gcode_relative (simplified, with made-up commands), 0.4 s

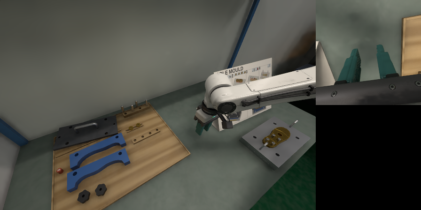R 678 -211 84, 0 0 -100, 7 100 0, 33. Base. Head -35 42. Camera 511 147 540, 61 -42 -67, -57 -82 0

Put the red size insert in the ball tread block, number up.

G91 G1 X38.7 Y103.1 Z-3.1 A-0.2 B0.2 C0.5 S32.7
